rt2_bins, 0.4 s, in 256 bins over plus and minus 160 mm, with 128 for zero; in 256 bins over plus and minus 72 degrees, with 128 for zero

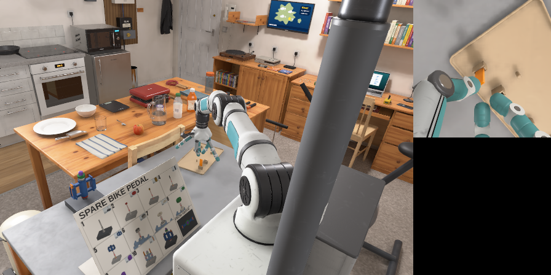R 629 -466 967, 0 0 -100, 24 -97 0, 17, tips 0 -17 147, 112 -37 129, 10 13 146, -10 13 146, -113 -36 130. Base. Camera -121 514 1721, 52 -71 -47, -78 -62 7

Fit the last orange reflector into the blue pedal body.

0 128 126 127 128 128 128 227 128 128 128 128 128 128 128 128 128 128 128 128 128 128 128 128 128 128
